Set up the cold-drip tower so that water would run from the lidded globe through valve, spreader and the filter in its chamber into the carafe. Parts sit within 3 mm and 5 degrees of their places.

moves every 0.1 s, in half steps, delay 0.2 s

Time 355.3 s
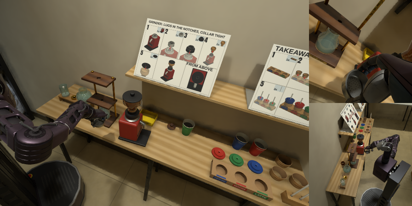C539 R437668408500600501557500582053t513506605i520572605m505572606r491536547l482535543e417604325

B476543499
B479538500
B481534500
B483531500
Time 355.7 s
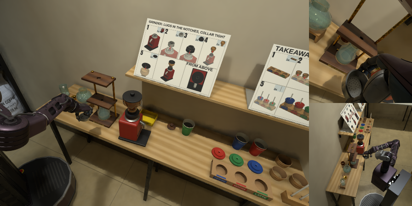C539 R416668416500600500557500582053t513506605i520572605m505572606r491536547l482535543e397604333

B485526500
B488521500
B491516500
B495511500
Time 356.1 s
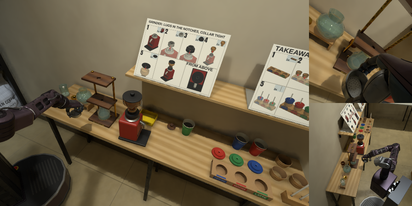C539 R403668421500600500557500582053t513506605i520572605m505572606r491536547l482535543e385604338

B498505500
hold
hold
hold
